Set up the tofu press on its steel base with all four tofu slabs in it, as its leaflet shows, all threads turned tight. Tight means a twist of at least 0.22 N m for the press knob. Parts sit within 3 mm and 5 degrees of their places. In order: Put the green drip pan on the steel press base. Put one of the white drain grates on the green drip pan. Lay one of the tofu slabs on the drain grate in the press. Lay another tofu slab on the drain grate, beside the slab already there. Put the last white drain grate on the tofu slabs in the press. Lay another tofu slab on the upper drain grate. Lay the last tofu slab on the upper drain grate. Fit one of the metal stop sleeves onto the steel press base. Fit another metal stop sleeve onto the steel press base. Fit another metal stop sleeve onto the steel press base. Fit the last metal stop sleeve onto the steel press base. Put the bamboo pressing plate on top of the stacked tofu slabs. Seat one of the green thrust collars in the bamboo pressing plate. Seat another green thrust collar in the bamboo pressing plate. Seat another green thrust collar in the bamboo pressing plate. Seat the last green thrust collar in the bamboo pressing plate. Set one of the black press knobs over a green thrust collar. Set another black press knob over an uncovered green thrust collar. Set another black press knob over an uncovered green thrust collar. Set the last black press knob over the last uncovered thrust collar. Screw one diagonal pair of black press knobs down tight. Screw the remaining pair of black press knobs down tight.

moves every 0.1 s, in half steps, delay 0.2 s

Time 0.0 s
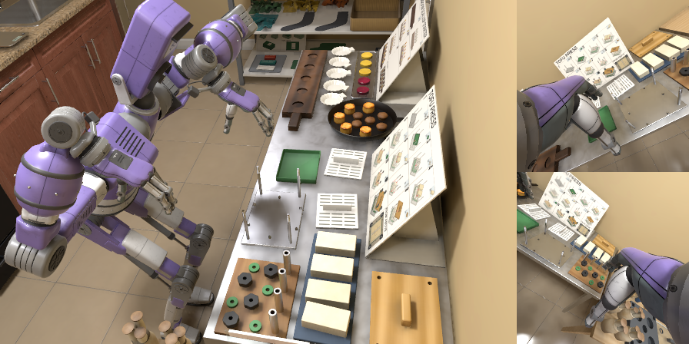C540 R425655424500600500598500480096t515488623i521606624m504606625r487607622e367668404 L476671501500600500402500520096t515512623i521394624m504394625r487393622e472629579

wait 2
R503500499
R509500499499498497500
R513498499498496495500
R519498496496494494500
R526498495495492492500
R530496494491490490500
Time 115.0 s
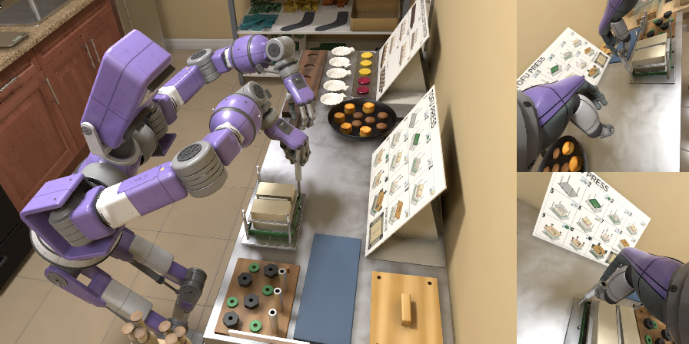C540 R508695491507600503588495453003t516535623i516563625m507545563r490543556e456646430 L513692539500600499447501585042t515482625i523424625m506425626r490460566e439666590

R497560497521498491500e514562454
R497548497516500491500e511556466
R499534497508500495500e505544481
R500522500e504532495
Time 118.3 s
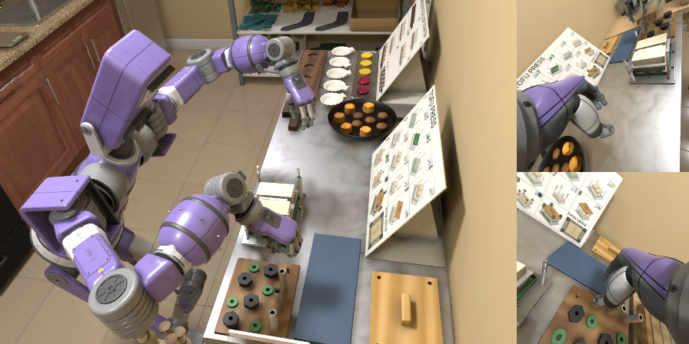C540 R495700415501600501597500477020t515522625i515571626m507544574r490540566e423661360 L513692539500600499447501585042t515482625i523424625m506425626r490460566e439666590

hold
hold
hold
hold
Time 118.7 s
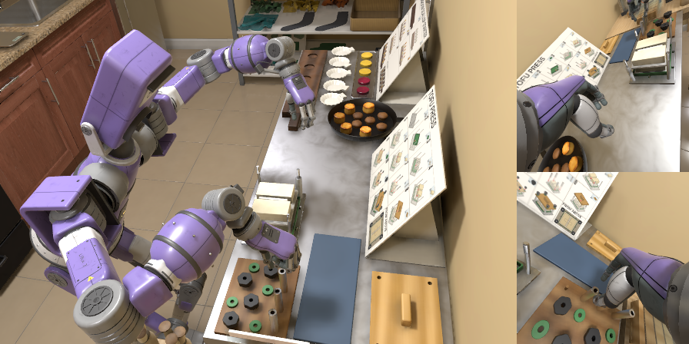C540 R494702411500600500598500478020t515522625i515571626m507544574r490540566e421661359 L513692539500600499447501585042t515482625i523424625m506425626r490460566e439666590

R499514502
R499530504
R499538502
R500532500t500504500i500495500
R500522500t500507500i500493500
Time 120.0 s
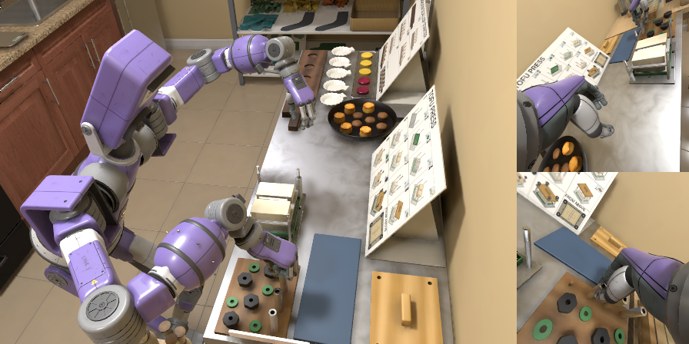C540 R494709411500600500598500478006t515530625i515560626m507544574r490540566e421665359 L513692539500600499447501585042t515482625i523424625m506425626r490460566e439666590

Rt502516495i502486495m500500497r500500497
Rt502517495i502485495m500500497r500500497
Rt501512497i501489497m500500497
Rt501508498i501493498m500500497r500500497
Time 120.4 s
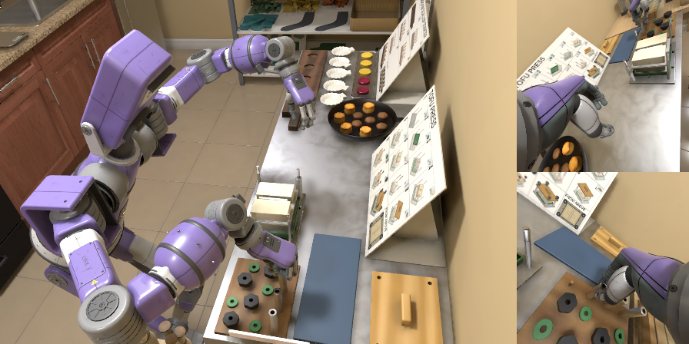C540 R494710411500600500598500478004t515532624i516559626m507544570r490541563e421665359 L513692539500600499447501585042t515482625i523424625m506425626r490460566e439666590

Rm500500497
R500496500i501492497m500500497r500501498
R498474506e503482503
R497448518500498500500e509470505
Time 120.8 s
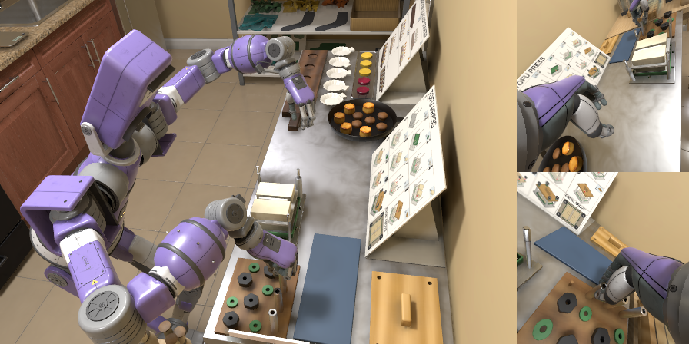C540 R494710411500600500598500478005t515532625i515560626m507544567r490541559e421665359 L513692539500600499447501585042t515482625i523424625m506425626r490460566e439666590

R491440550500496500500e526464521
R489444579500494500500
R485452599500492500500
R485460606500490500500i501491498r500501499
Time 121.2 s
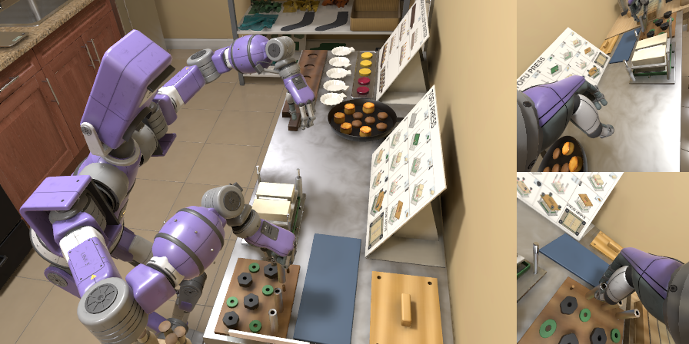C540 R493700418500600500598500480005t515532625i516560626m507544565r490542559e426658363 L513692539500600499447501585042t515482625i523424625m506425626r490460566e439666590

R483462609500490500500
R483464611501490503500t501509498i502490497
R483466609502490501500t501510497i502488496m500501499r500500499e551458573
R481468609500490500500t501512497i502487496m500501498e547460578
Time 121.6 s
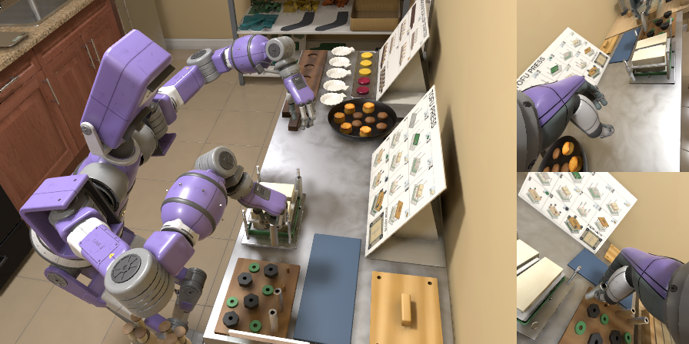C540 R489691440500600500599500486005t515532625i515560626m507544565r490542558e438652375 L513692539500600499447501585042t515482625i523424625m506425626r490460566e439666590

R481472609500490500500t502514496i502487496r500501499
R483474611500490500500t502516495i502485495r500501499
R483478609500492500500t502514496i502487495
R483478609500490500500t502515495i503485494
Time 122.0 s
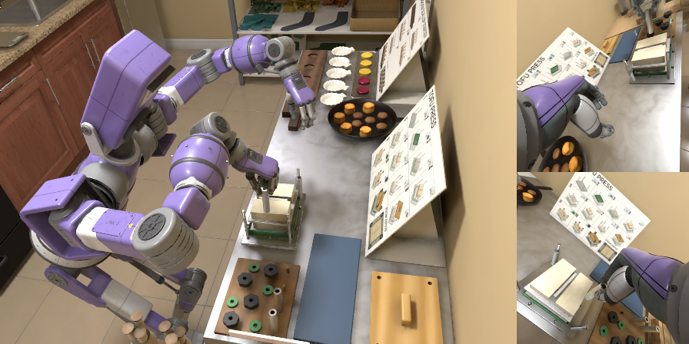C540 R486685463500600499600500494005t515532625i516559626m507545563r490543557e448644393 L513692539500600499447501585042t515482625i523424625m506425626r490460566e439666590

R483478611502490501500t502516495
R484482601503490499500t501514495i502486495
R487490583t501512496i501488496
R490500558500496500500t501511497i501489497e499480553
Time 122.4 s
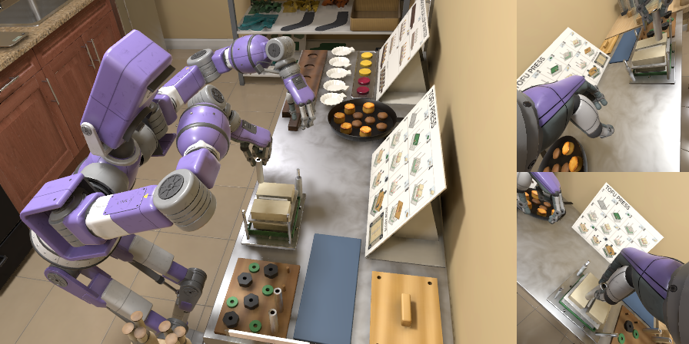C540 R482680486500600499600500500005t515532624i517559626m507545563r490543556e453640413 L513692539500600499447501585042t515482625i523424625m506425626r490460566e439666590

R494502532500496500500t501508498i501493498e495482528
R498500510i501492497m500500501
Rr500499501
hold
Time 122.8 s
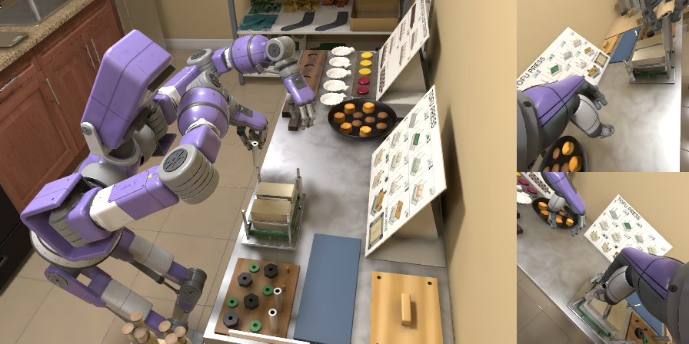C540 R480680497500600499600500504005t515532624i516560626m507545563r490543556e453637420 L513692539500600499447501585042t515482625i523424625m506425626r490460566e439666590

Ri501492498
Rm499500501r500500501
hold
hold
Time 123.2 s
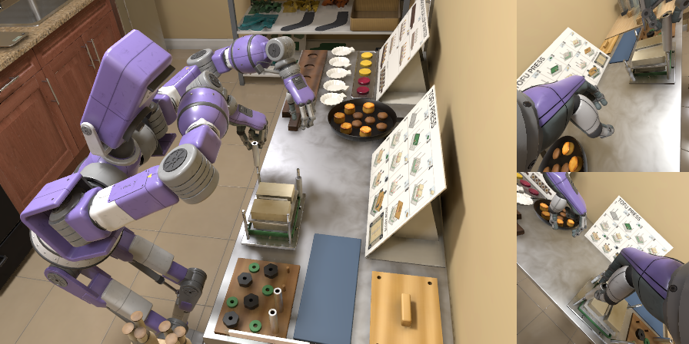C540 R480680497500600500600500504005t515532624i516560626m507545564r490542557e453637420 L513692539500600499447501585042t515482625i523424625m506425626r490460566e439666590

R499506502501500498500e497494501
R497512503500500496500e495488502
R497514501e493486502
R498516499e495490502
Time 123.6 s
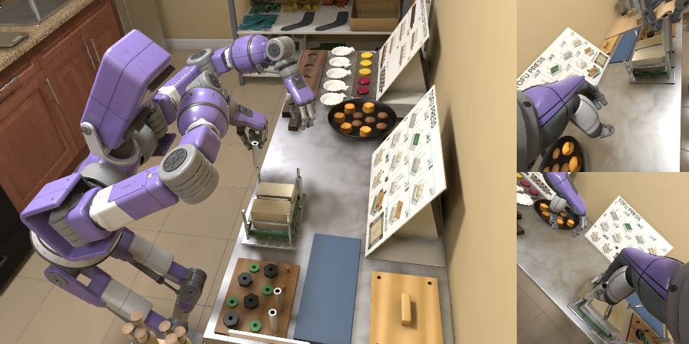C540 R480681497501600500600499504005t515532624i515560626m506545565r490543558e452636420 L513692539500600499447501585042t515482625i523424625m506425626r490460566e439666590

R500510500
hold
hold
R500510500500516500500
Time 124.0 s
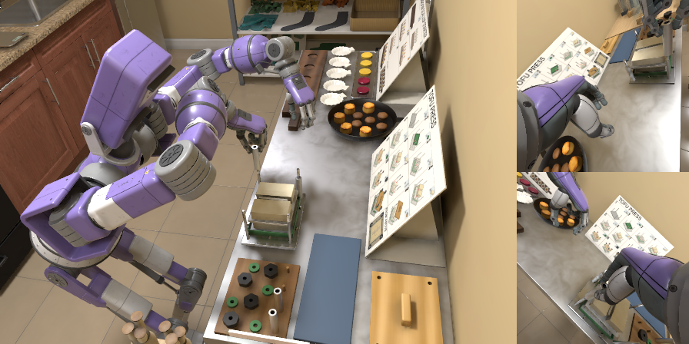C540 R480683497502600499600498504005t515532624i515560626m506545565r490543558e452634420 L513692539500600499447501585042t515482625i523424625m506425626r490460566e439666590

R500518500500530500500
R500520500500536500500
R502518501500536500500
R500514500500536500500
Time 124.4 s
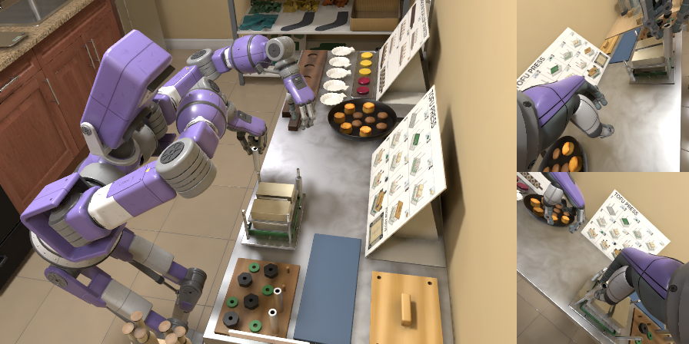C540 R480686497502600499600498490005t515532624i515560626m506545565r490543558e452634425 L513692539500600499447501585042t515482625i523424625m506425626r490460566e439666590

R500512500500536500500
R500514500500536500500
R501522498501534498500t502508498i502491497
R501536498506522496500t502509498i502490497r500500499
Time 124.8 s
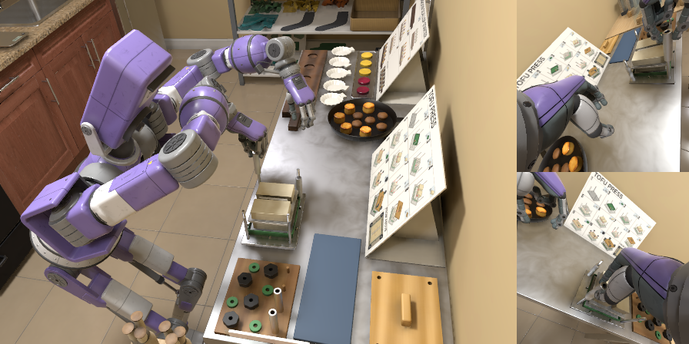C540 R480688497502600499594498465005t515532624i516560626m506545565r490543558e452635432 L513692539500600499447501585042t515482625i523424625m506425626r490460566e439666590

R499548497514508492500t501507499i501492498
R498558495519500490500t501507498
R498564495521498489500r500500501e519544467
R497560497521500491500e522558470
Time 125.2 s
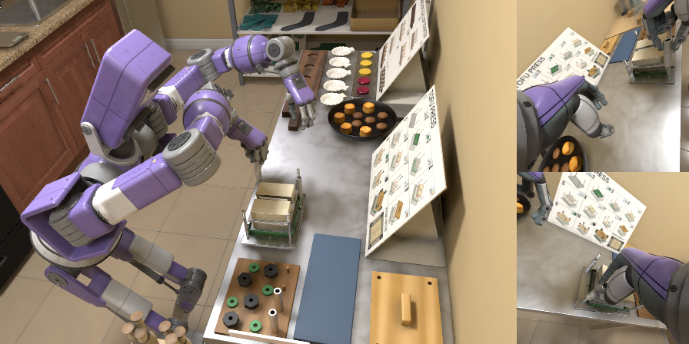C540 R480696497506600505588498453005t516532625i516559626m506545565r490543557e454639431 L513692539500600499447501585042t515482625i523424625m506425626r490460566e439666590

R497548497516500493500t500509498i501491497e517550479
R499534497508500495500t500507498i501492497m500500499r500500499e511536489
R498522499t499508498r500500499e508530497
R498510499t500510498i502490497
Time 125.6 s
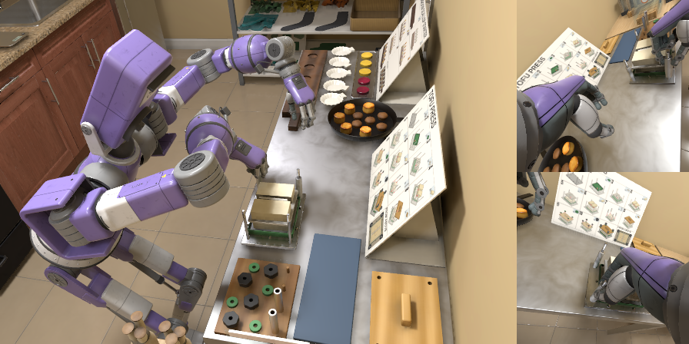C540 R480708497512598518588498453005t516532624i516559626m506545565r490543558e457649426 L513692539500600499447501585042t515482625i523424625m506425626r490460566e439666590

Rt499507498i501492498
Rt500508498i502491497
Rt500507498i501492497m500500501
R500500500t500508498i501491497
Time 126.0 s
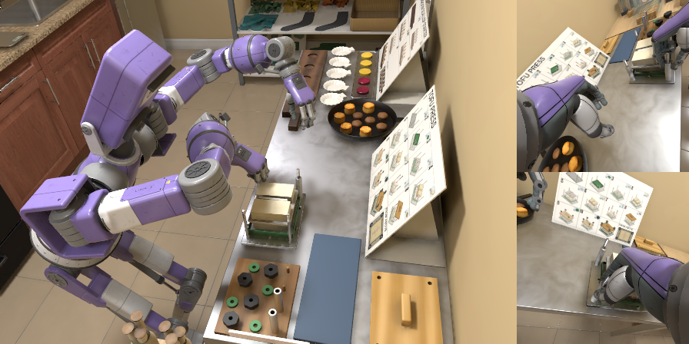C540 R480710497513597519588498453005t516532625i516559626m506545564r490543557e458651426 L513692539500600499447501585042t515482625i523424625m506425626r490460566e439666590

Rt500507498i501492498m501500500
Rt500505499i501494499
Rt500502499i500498499m500500499
R500500500500502500500t500499500i500500499m499500500
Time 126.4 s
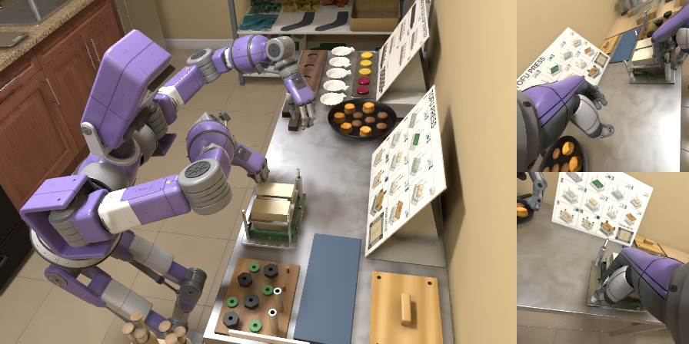C540 R480710497512597519588498453005t516532625i516559626m507545564r490543557e458651426 L513692539500600499447501585042t515482625i523424625m506425626r490460566e439666590

Rt500499500i500501500
R500500500500498500500t500498500i500502500
Rt500498500i500502500
Rt500495500i499506500m500500502r500499501
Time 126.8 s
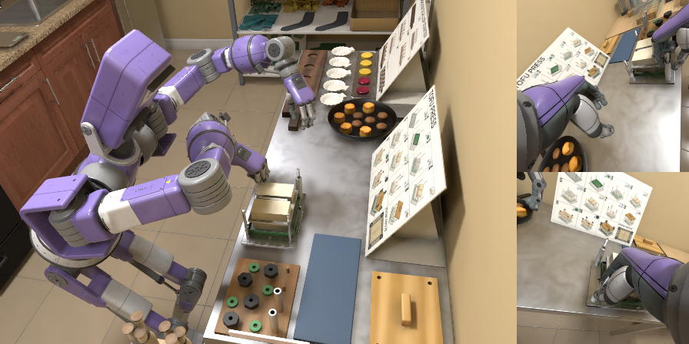C540 R480710497513597518588498452007t516531625i516561626m506545564r490543557e458651426 L513692539500600499447501585042t515482625i523424625m506425626r490460566e439666590

Rt499494500i499508500m500498504r500499505
R500496500t499496500m500500503r500499505
R500474500m500498505r500499506
R501448498r500499504
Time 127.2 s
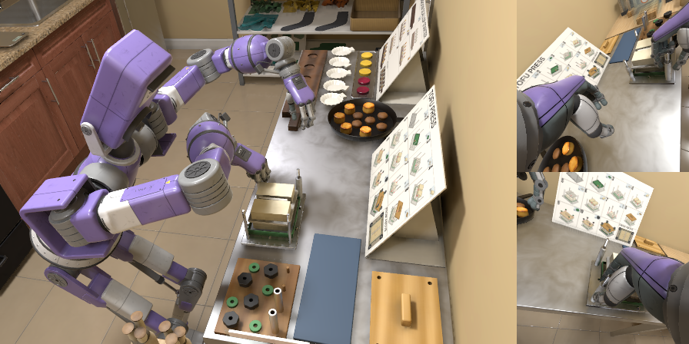C540 R480710497512597519588498453015t516525625i515568626m506544567r490541560e458651426 L513692539500600499447501585042t515482625i523424625m506425626r490460566e439666590

R502424490t500498500i500502500m500499504r500499503
R503414475499498502500e476432469
R506442440497496503500m500501502r500500501e475444439
R510478407495494502500m500501502e478474408
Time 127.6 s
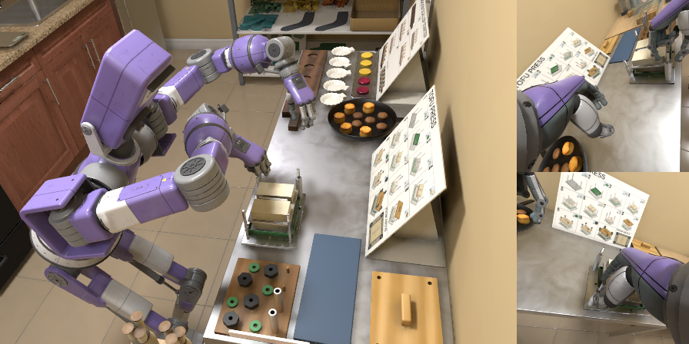C540 R480698495512597519588498453018t515524625i515571626m506542572r490540565e455643422 L513692539500600499447501585042t515482625i523424625m506425626r490460566e439666590

R513506389494492504500e480506391
R514510387493490506500e472510390
R513512389492492505500
R512510391492492503500
